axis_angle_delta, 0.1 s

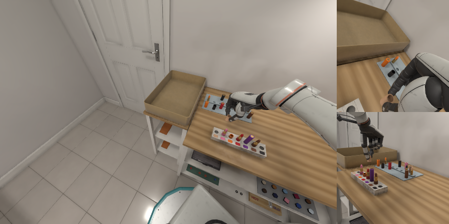R 510 265 132, 2 1 -100, 60 80 2, 6, tips 22 47 176, 22 84 178, 10 64 89, -14 60 79, -31 60 72. Base. Camera -5 213 611, 46 47 -75, 72 -70 0

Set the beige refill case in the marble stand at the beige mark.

position: -4.5 0.5 -1.5; rotation: -0.05 0.45 0.89 1.8; gripper: 0.0; thumb: 0.2 1.2 -0.3; index: 0.2 -1.2 -0.4; middle: 0.0 -0.1 0.0; ring: 0.0 0.0 0.0; little: 0.1 0.0 0.0
base: 0.0 0.0 0.0
